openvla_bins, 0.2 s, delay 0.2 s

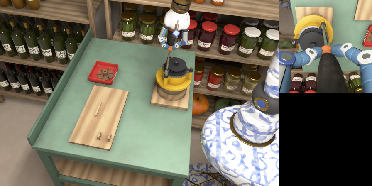R 118 -179 931, -8 63 78, -77 -54 35, 18, tips 0 -14 145, 17 9 145, -16 9 146. Base. Camera 879, 3 -68 -73

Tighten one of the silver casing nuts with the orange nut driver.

127 128 128 124 189 196 6 128 128 128 128 128 128 128 128 128 128 128 128
